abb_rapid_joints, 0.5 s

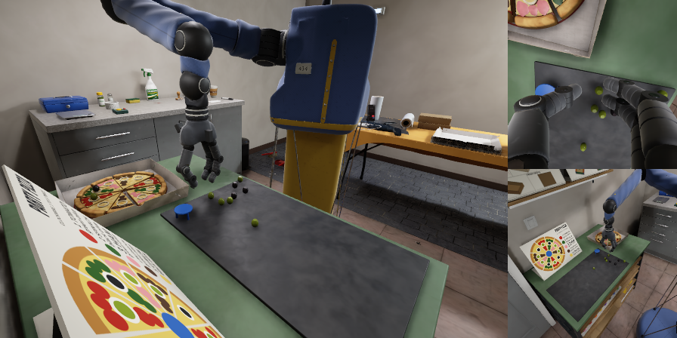R joints 107 44 -117 120 -72 3 -2, 655 -237 79, 1 -1 -100, -97 25 -1, 34, tips 0 -29 176, 15 27 178, -15 28 178. Torso joints 695. Base. Camera 1193 135 394, -85 -32 -41, -36 93 2
MoveAbsJ [107.5,44.1,-116.6,119.8,-72.0,2.9,-2.2], vmax, fine, tool0;
g_MoveTo 34.0;
Set_thumb [0.0,-29.0,176.4];
Set_index [15.2,27.1,177.8];
Set_middle [-15.2,27.7,177.7];
Set_torso [694.8];
Set_base [0.0,0.0,0.0];

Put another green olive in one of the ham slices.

MoveAbsJ [104.8,42.2,-116.0,120.2,-71.1,0.8,5.4], vmax, fine, tool0;
g_MoveTo 34.1;
Set_thumb [0.0,-29.1,176.4];
Set_index [15.2,27.6,177.8];
Set_middle [-15.2,27.8,177.7];
